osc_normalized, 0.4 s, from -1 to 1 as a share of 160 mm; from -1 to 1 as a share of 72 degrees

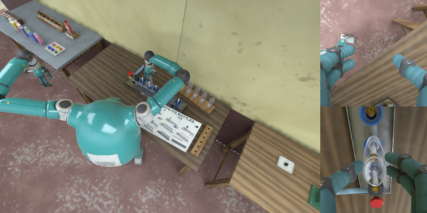R 460 -229 198, -1 3 -100, -83 55 2, 31, tips 0 -24 146, 12 24 146, -12 24 147. L 298 470 315, 0 0 -100, 97 24 0, 56, tips 0 37 145, 12 -36 147, -12 -36 147. Base. Camera -375 -317 1219, 48 -1 -88, 3 -100 3

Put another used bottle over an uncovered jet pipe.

[0.002, -0.004, 0.101, 0.000, 0.000, 0.003, 0.30, 0.000, -0.044, 0.001, 0.000, 0.028, 0.001, 0.000, 0.038, 0.001, 0.000, 0.000, 0.000, 0.000, 0.000, 0.000, 0.11, 0.000, 0.000, 0.000, 0.000, 0.000, 0.000, 0.000, 0.000, 0.000, 0.000, 0.000, 0.000]
